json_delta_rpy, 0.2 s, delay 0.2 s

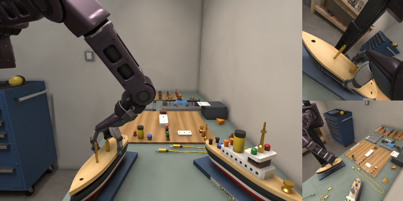R 174 -471 92, -4 0 -100, -39 92 1, 53, tips 12 6 105, 21 72 105, 5 72 105, -9 36 47, -18 35 43. Base. Camera -110 -840 357, 77 58 -26, 60 -80 -1

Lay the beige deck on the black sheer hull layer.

{"arm": {"position": {"x": -0.2, "y": 0.5, "z": -0.1}, "rotation": {"roll": -0.1, "pitch": 0.1, "yaw": -0.2}, "grip": 0.47, "thumb": {"thumb_x": 1.4, "thumb_y": 0.1, "thumb_z": 0.6}, "middle": {"middle_x": -1.2, "middle_y": 0.2, "middle_z": -0.6}}}
